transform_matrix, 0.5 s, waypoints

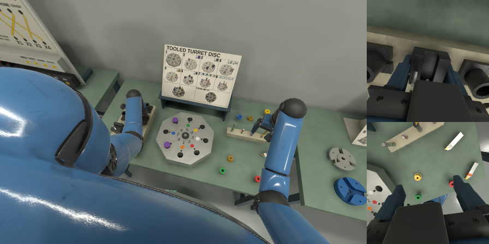R 574 -129 1076, 10 2 -99, 0 -100 -2, 94. L 459 523 869, 0 0 -100, -97 -25 0, 60. Base. Head 28 58. Camera 91 33 1742, 46 25 -85, 48 -88 0
right matrix: 0.995 0.002 0.103 0.574 0.000 -1.000 0.019 -0.129 0.103 -0.019 -0.994 1.076; gripper: 0.094
left matrix: 0.253 -0.967 0.002 0.459 -0.967 -0.253 0.000 0.523 0.001 -0.002 -1.000 0.869; gripper: 0.060
base: 0.000 0.000 0.000
head: 0.497 1.016

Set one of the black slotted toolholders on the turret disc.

left matrix: 0.253 -0.967 0.002 0.461 -0.967 -0.253 0.000 0.512 0.001 -0.002 -1.000 0.944; gripper: 0.049
